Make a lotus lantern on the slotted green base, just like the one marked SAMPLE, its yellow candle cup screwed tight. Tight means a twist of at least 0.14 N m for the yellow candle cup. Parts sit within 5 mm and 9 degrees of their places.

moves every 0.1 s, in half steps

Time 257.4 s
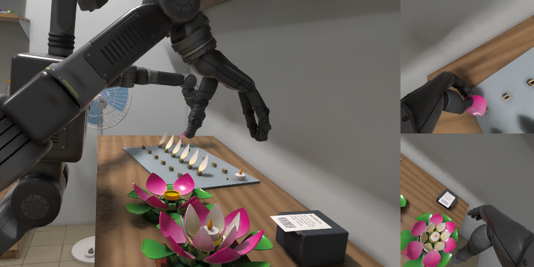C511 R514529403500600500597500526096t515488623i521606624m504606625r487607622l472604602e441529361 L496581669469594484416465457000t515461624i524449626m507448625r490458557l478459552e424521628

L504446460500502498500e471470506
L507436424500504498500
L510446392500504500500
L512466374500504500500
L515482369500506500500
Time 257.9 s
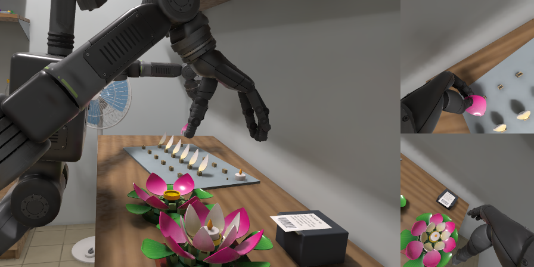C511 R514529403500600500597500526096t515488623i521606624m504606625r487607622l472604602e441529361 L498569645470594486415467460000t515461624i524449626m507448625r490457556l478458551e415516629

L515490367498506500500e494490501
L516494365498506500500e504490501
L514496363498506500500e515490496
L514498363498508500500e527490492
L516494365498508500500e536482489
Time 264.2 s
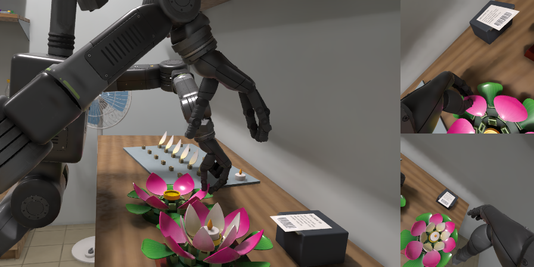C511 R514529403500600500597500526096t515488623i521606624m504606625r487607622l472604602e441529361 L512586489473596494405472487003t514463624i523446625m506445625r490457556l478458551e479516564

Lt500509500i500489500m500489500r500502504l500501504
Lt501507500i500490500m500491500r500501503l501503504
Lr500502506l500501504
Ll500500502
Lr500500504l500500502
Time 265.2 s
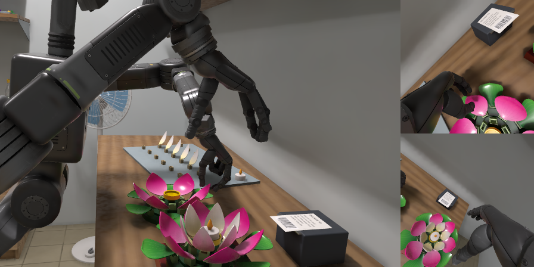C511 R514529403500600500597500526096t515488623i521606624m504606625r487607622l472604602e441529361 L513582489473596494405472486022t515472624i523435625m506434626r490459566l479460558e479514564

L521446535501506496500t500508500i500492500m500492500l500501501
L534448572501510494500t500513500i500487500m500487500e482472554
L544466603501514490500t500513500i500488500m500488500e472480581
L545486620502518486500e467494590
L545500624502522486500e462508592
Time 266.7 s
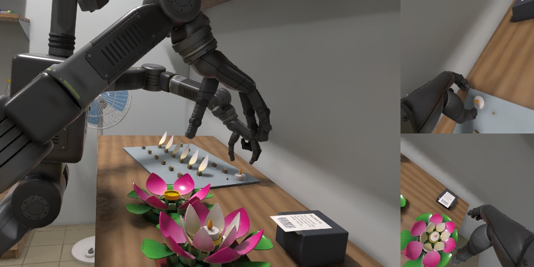C511 R514529403500600500597500526096t515488623i521606624m504606625r487607622l472604602e441529361 L543584559500600500403500526052t515487624i523420625m506420626r490459566l478461559e455521609

hold
hold
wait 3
L498498502
hold
hold
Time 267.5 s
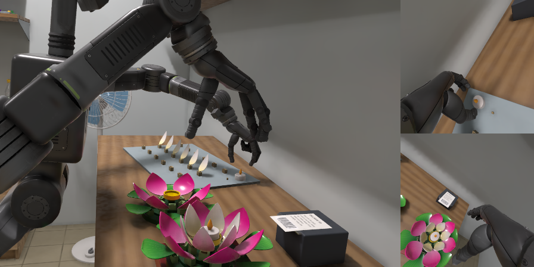C511 R514529403500600500597500526096t515488623i521606624m504606625r487607622l472604602e441529361 L542585559500600501404500526052t515487624i523420625m506420626r490459566l478461559e455522609

L497512504498500500500
L497526504
L497538504
L498542502
L498540502
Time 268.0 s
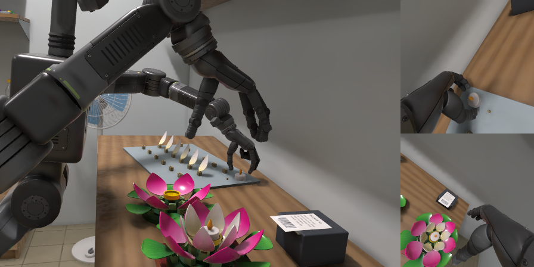C511 R514529403500600500597500526096t515488623i521606624m504606625r487607622l472604602e441529361 L542593559500600500404500526052t515487624i523420625m506420626r490459566l478461559e455526609

L498532502
L498520502
L498510502
L498502500
L498500500
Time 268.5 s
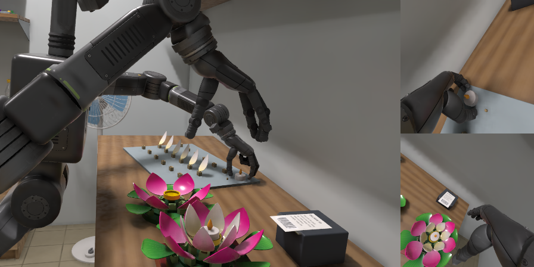C511 R514529403500600500597500526096t515488623i521606624m504606625r487607622l472604602e441529361 L542597559500600500404500526052t515487624i523420625m506420626r490459566l478461559e456529609

hold
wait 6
Lt500494500i500505500m500505500
hold
Lt500494500i500505500m500505500
Lt500496500i500505500m500506500
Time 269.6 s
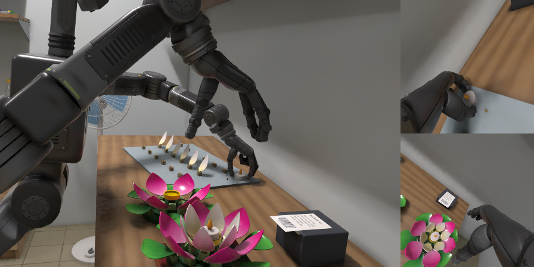C511 R514529403500600500597500526096t515488623i521606624m504606625r487607622l472604602e441529361 L542597559500600500404500526040t515481624i523425625m506425626r490459566l478461559e456529609

Lt500496500i500505500m500506500
Lt500496500i500505500m500506500
Lt500496500i500505500m500506500
Lt500501500i500505500m500501500
Lt500497500i500502500m500502499
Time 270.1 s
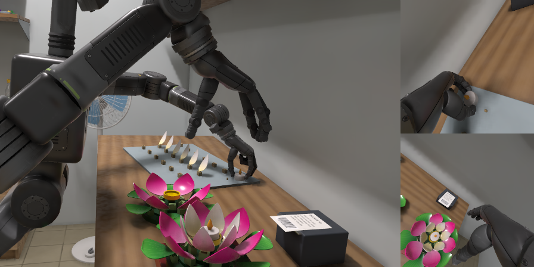C511 R514529403500600500597500526096t515488623i521606624m504606625r487607622l472604602e441529361 L542597559500600500404500526033t515479625i524432626m506431626r490459566l478461559e456529609

Lt501488498i500504499m500505498r500500498l501499499
Lt501480496i499506498m500508497r500500497l501500497
Lt501485496m500507497
L498496500t501485496i499508498m500509497r500500497l501500497
L498492500i499509498r500500497
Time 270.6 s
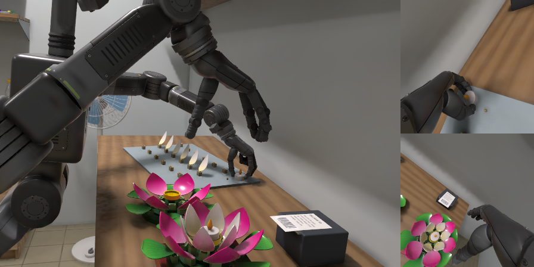C511 R514529403500600500597500526096t515488623i521606624m504606625r487607622l472604602e441529361 L542597559500600500404500526030t515477624i524432625m506432625r490460562l479461556e456529609

L498486502t501484496l501499498e500486500
L498480502r500500497l500500498
L500474502t501483496l500500498
L498472502r500499497l500500498
L498476502t501482496m500509497r500499497l500499498
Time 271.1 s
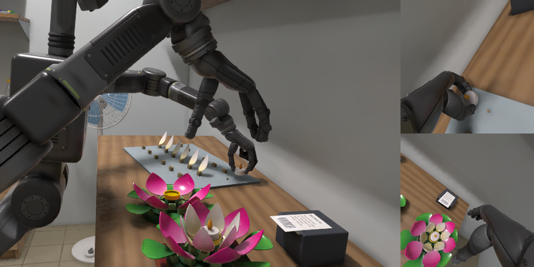C511 R514529403500600500597500526096t515488623i521606624m504606625r487607622l472604602e441529361 L542592559500600500404500526030t515477624i524432625m506432625r490459558l479460553e455526609

L498486502i499509498
Lr499499498l500499499
Lt502481495m500510497l500499499
L500498502r500499499
L500496502t502480495i498510497r500498499
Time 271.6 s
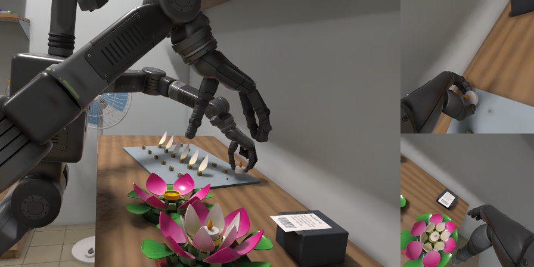C511 R514529403500600500597500526096t515488623i521606624m504606625r487607622l472604602e441529361 L542591559500600500404500526029t515477624i524432625m506432625r490458556l478459551e455525609

L498486500
L495472495t502479494
L474454468
L451444434
L433448407500498500500e505464493
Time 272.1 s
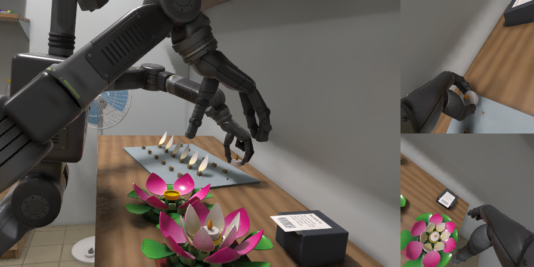C511 R514529403500600500597500526096t515488623i521606624m504606625r487607622l472604602e441529361 L535581550500600500403500526029t516477624i524432625m506432626r490457556l478459551e454521610

L422464394e514470484
L419476387e524478475
L417482387e534482462
L417484387
L419484387
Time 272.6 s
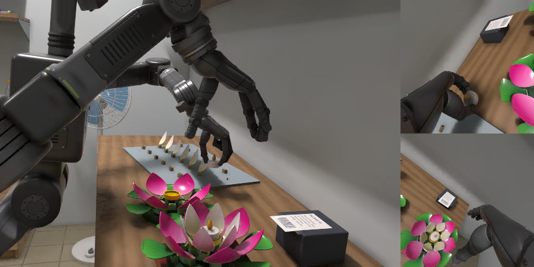C511 R514529403500600500597500526096t515488623i521606624m504606625r487607622l472604602e441529361 L514576521501600500403501525029t516476624i524432625m506432626r490457556l478459551e461515602

L419486387
L418486385e554482417
L419492387
L419502389
L434522412
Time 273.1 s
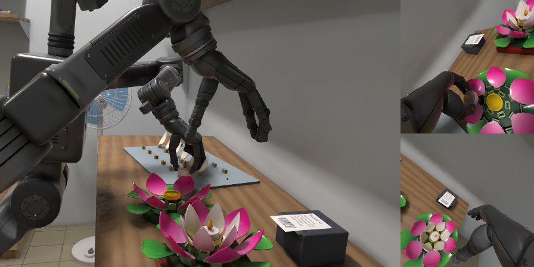C511 R514529403500600500597500525096t515488623i521606624m504606625r487607622l472604602e441529361 L493575491500600500403500525029t516476624i524432625m506432626r490457556l478459551e474513579

L449538434
L473538466e517520452
L491526491
L500512502
hold
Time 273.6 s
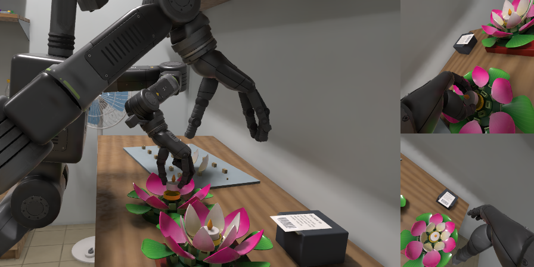C511 R514529403500600500597500526096t515488623i521606624m504606625r487607622l472604602e441529361 L488582485500600500403500525029t516476624i524432625m506432626r490457556l478459551e478517569

hold
hold
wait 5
L498500502
L497504504
L495508505
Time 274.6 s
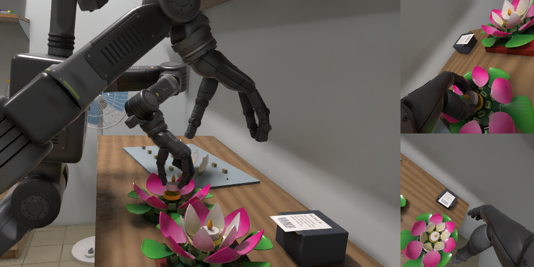C511 R514529403500600500597500526096t515488623i521606624m504606625r487607622l472604602e441529361 L488582485500600500403500525029t516476624i524432625m506432626r490457556l478459551e478517569

L495508505
L497506504
L500506502
L500506502
L500504502
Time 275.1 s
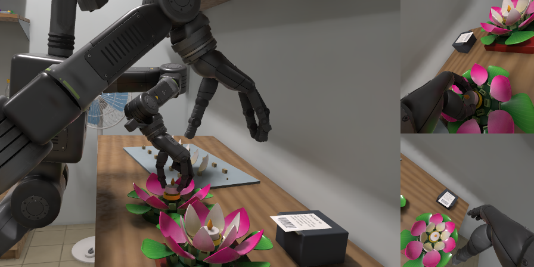C511 R514529403500600500597500526096t515488623i521606624m504606625r487607622l472604602e441529361 L488585486500600500403500525029t516476624i524432625m506432626r490457556l478459551e478519569

L498504502
hold
L500504502
L500504502
L500504502
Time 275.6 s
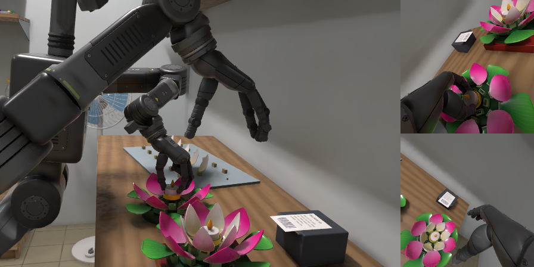C511 R514529403500600500597500526096t515488623i521606624m504606625r487607622l472604602e441529361 L488586485500600500403500525029t516476624i524432625m506432626r490457556l478459551e478520569

L500504502
hold
L500502502
L500504502t500479494m499511496
L500498502
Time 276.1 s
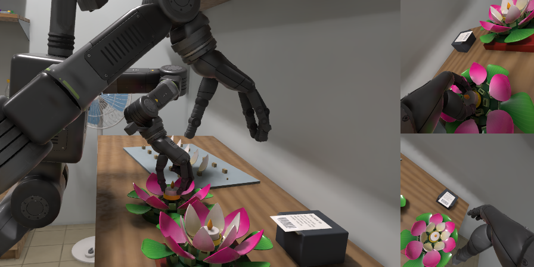C511 R514529403500600500597500526096t515488623i521606624m504606625r487607622l472604602e441529361 L488587485500600500403500525029t516477624i524432625m506433625r490457556l478459551e478520569

hold
hold
hold
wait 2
Lt501481495m500509497
Lt500492498i500504499m500504499
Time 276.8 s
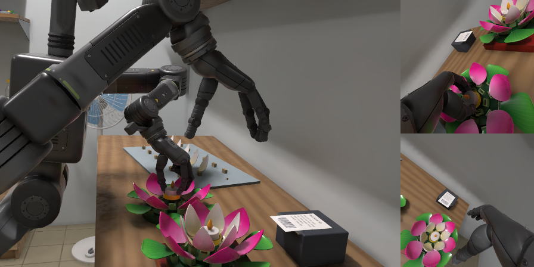C511 R514529403500600500597500526096t515488623i521606624m504606625r487607622l472604602e441529361 L488586485500600500403500525029t515477624i524432625m506432625r490457556l478459551e478520569

Lt500501500i500499500m500499500
Lt500501500
Lt500501500i500498500m500498500
Lt500501500i500498500m500498500
Lt500503500i500496500m500496500
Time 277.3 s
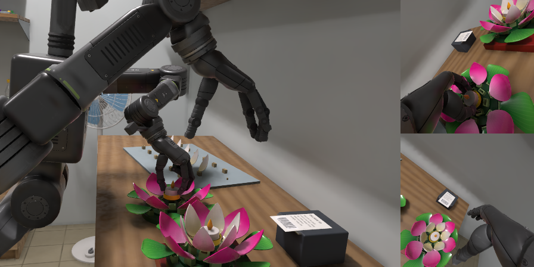C511 R514529403500600500597500526096t515488623i521606624m504606625r487607622l472604602e441529361 L488586486500600500403500525035t515479624i524429625m506430626r490457556l478459551e478520569

Lt500509500i500491500m500489500r500502504l500500503
Lt500507500i500491500r500501503l500501503
Lr500502507l501502506
Lm501498500r500501504l500501503
Lr500500504l500500503
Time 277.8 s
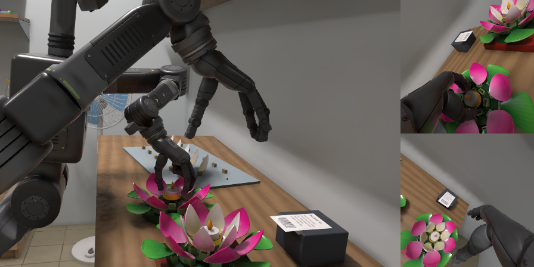C511 R514529403500600500597500526096t515488623i521606624m504606625r487607622l472604602e441529361 L488586486500600500403500525052t515487624i524420625m506419626r490459563l478460556e478520569

Lr500500502l500500502
L498492502r500500502
L498482502r500500502
L498466502r500500502l501500501
L500454502t500499500i500501500m500502500r500501502l501500502
L505442521500496502500t500493500i500507500m500507500r500501501
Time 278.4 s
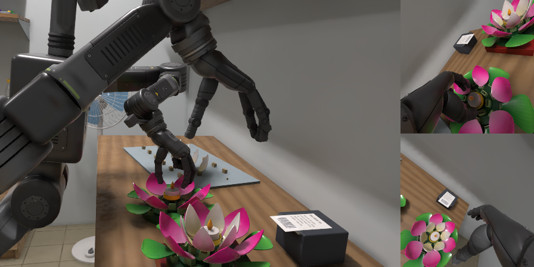C511 R514529403500600500597500526096t515488623i521606624m504606625r487607622l472604602e441529361 L488580485500600500403500525052t515487624i524420625m507420626r490459566l479461559e478517569

L515434549502490502500t500488500i500512500m500513500
L526444583501482504500t500488500i500512500m500513500e470460568
L533464608501476504500t500490500i500505500m500506500
L537482623499470506500t500497500i500505500m500505500
L538490625499466506500t500497500
